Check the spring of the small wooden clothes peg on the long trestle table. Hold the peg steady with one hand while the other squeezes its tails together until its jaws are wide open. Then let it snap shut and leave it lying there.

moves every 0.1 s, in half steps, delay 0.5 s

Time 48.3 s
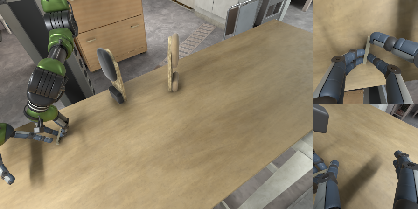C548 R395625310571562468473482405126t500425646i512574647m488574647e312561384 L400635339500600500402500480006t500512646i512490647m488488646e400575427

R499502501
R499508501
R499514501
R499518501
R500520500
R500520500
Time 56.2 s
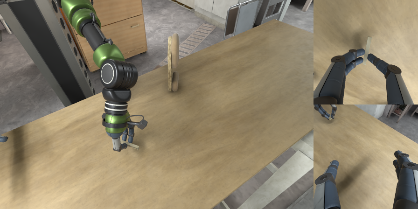C548 R375604298570565469475482405126t500425645i512574647m488574647e305544378 L470628323500600500476500403006t500512645i512490647m488487647e429537406

L535522588499462499500
L519514571499468499500
L508510557500476500500
L501504538501482499500
L498504527501488499500
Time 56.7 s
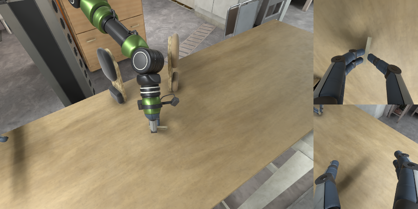C548 R375603298570565469475482405126t500425645i512574647m488574647e305544378 L491631339500600500505500400006t500512645i512490647m488487647e436541416

hold
L498498507
hold
hold
hold
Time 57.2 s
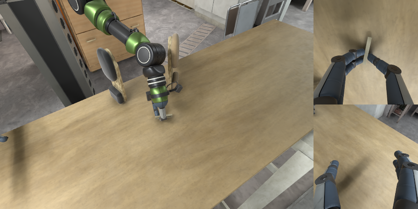C548 R375603298570565469475482405126t500425645i512574647m488574647e305544378 L496635354500600500528500404006t500512645i512490647m488487647e432550427

hold
hold
L496496501
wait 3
L496498501m500503498
L496500501m500502499
Lt500499500i500501500m500501500
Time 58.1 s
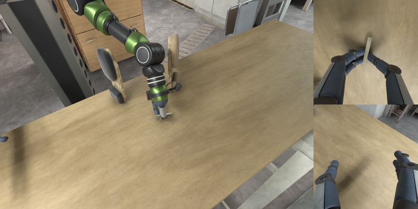C548 R375603298570565469475482405126t500425645i512574647m488574647e305544378 L496635355501600500529500404006t500512645i512490647m488487647e431551428

Lt500501500i500499500m500498501
L499498501t500502500i500498500m500497500
Lt500504500i500496500m500496500
Lt500504500i500496500m500496500
Lt500504500m500498500
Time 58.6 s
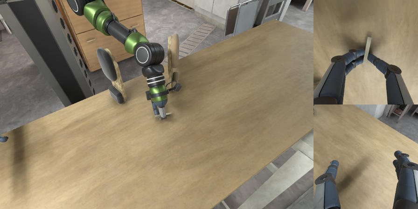C548 R375603298570565469475482405126t500425645i512574647m488574647e305544378 L496635355501600500529500404006t500512645i512490647m488488646e431552428

Lt500503500
Lt500505500i500496500m500497500
Lt500505500i500495500
L497496503t500503500i500496500m500498500
Lt500501500i500498500
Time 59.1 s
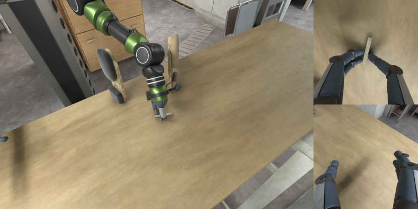C548 R375603298570565469475482405126t500425645i512574647m488574647e305544378 L496635355501600500529500404013t500515645i512486647m488484647e431551428

L497494503t500502500i500497500m500497500
L499486501
L499474501t500504500i500496500m500495500
L499446501t500504500i500496500m500496500
L500420503
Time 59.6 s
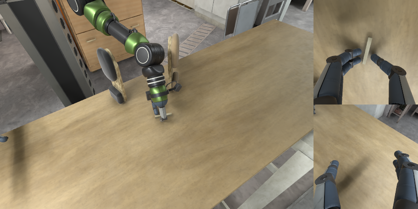C548 R375603298570565469475482405126t500425645i512574647m488574647e305544378 L496635355500600500529500404022t500521645i512481647m488482647e431551428

L503400503m500498500
L504400504
L503428503i500499500
hold
L499486501
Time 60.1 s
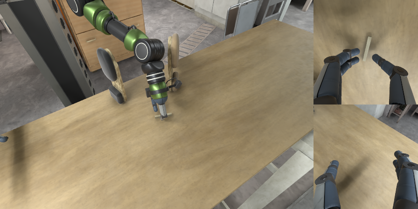C548 R375604298570565469475482405126t500425645i512574647m488574647e305544378 L496630355501600500529500404030t500524645i512477647m488477647e430552429

L499494501
hold
hold
hold
hold
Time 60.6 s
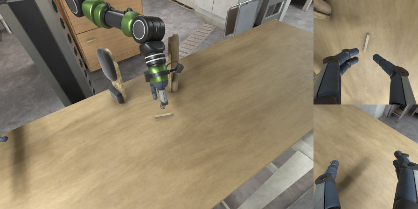C548 R375603298570565469475482405126t500425645i512574647m488574647e305544378 L497615355501600500529500404033t500526645i512476647m488476647e428554431

hold
hold
hold
hold
hold
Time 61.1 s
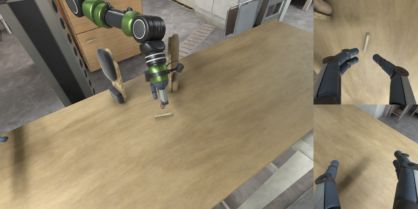C548 R375603298570565469475482405126t500425645i512574647m488574647e305544378 L497615355501600500529500404033t500526645i512475647m488476647e428554431

hold
hold
hold
hold
hold
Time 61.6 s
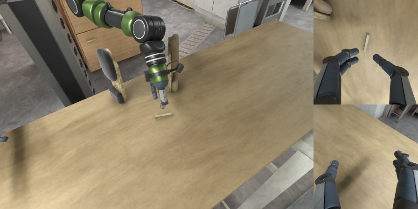C548 R375604298570565469475482405126t500425645i512574647m488574647e305544378 L497615355501600500529500404033t500526645i512475647m488476647e428554431

done
